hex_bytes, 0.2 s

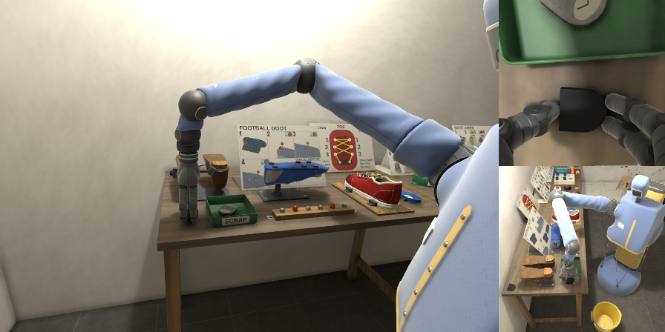R -179 413 785, 0 100 0, 17 0 -99, 53, tips 0 -38 177, 15 38 178, -15 36 178. Base. Camera 1235, 2 30 96, 100 -5 0

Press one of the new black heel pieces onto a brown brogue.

800800800800800800C9B8009707668006E27A680070F7A7800800800
